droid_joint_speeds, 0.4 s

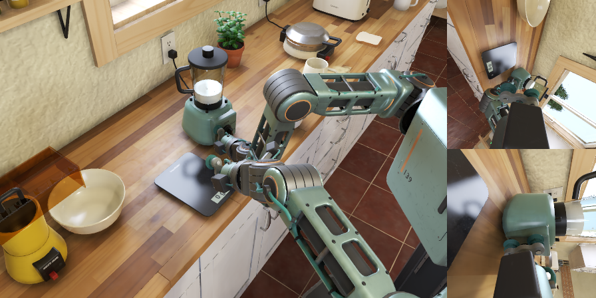R joints 107 -11 -3 106 64 11 -5, 533 -444 56, 34 -88 -32, 12 -29 95, 40. L joints 102 20 92 98 43 8 21, 587 -99 263, 41 -71 -57, 30 -49 82, 40. Torso joints 723. Camera 670 492 908, -12 -71 -69, -99 14 2

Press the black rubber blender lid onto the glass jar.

[-0.05, 0.25, -0.23, -0.19, -0.22, 0.20, -0.24, 0.00, 0.00, -0.03, 0.00, -0.03, 0.00, 0.00, 0.00, 0.00, 0.000]
